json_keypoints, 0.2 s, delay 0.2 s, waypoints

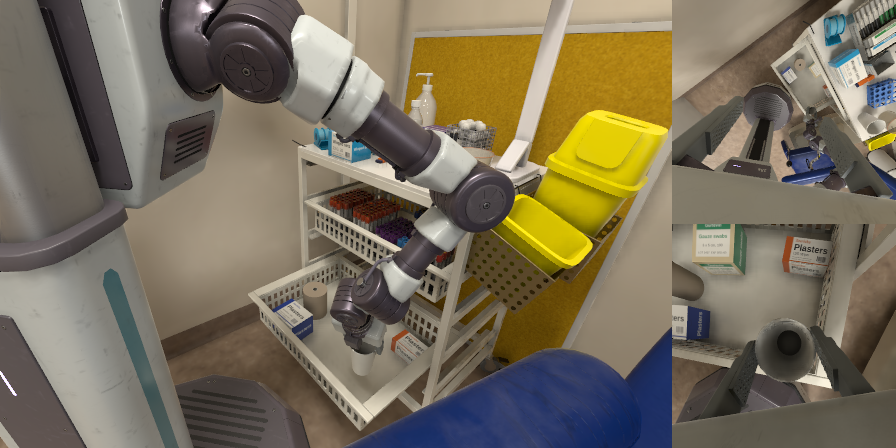R 237 -358 439, 41 -13 -90, -31 -95 0, 67. L 500 -54 1145, 0 0 -100, 0 -100 0, 104. Camera -340 -365 1064, 88 13 -46, 16 -99 2
{"right": {"points": [188.5, -341.7, 547.2, 250.7, -316.6, 438.7, 223.8, -398.9, 438.8]}, "left": {"points": [499.8, -54.4, 1264.9, 499.5, -116.1, 1144.8, 499.5, 7.9, 1145.1]}}

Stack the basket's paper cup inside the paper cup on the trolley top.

{"right": {"points": [179.9, -401.5, 643.4, 233.1, -360.3, 535.1, 230.0, -446.5, 535.1]}, "left": {"points": [499.4, -54.1, 1265.1, 499.3, -116.0, 1145.0, 499.2, 8.0, 1145.1]}}
